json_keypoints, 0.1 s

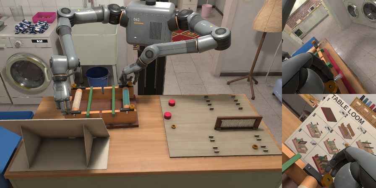R 695 -280 126, 4 2 -100, 92 39 4, 33, tips 17 22 123, 26 71 124, 6 71 124, -13 40 66. L 405 -46 128, 1 -4 -100, -23 97 -4, 32, tips 17 -22 123, 26 -71 125, 6 -72 124, -13 -40 66. Base. Camera 1439 228 839, -79 -16 -60, -21 98 1
{"right": {"points": [690.4, -282.4, 246.2, 670.4, -290.7, 125.2, 719.3, -270.3, 127.3], "thumb": [16.8, 21.6, 122.9], "index": [25.8, 71.4, 124.1], "middle": [5.6, 71.0, 124.4], "ring": [-13.1, 40.4, 66.5]}, "left": {"points": [403.2, -41.6, 247.8, 398.9, -20.7, 126.9, 411.0, -71.8, 129.0], "thumb": [16.9, -22.3, 123.4], "index": [25.7, -71.0, 124.8], "middle": [5.6, -71.5, 124.2], "ring": [-13.1, -40.1, 66.3]}, "base": [0.0, 0.0, 0.000]}

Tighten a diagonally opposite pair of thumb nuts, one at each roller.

{"right": {"points": [690.7, -280.1, 245.9, 676.4, -286.6, 125.2, 714.8, -272.1, 126.9], "thumb": [16.8, 27.6, 122.9], "index": [25.8, 68.4, 124.1], "middle": [5.6, 66.5, 124.4], "ring": [-13.2, 40.4, 66.6]}, "left": {"points": [402.3, -41.2, 247.7, 400.0, -25.5, 126.7, 408.5, -68.1, 128.9], "thumb": [16.9, -26.8, 123.4], "index": [24.7, -65.0, 124.8], "middle": [5.6, -68.1, 124.2], "ring": [-13.3, -40.7, 66.1]}}
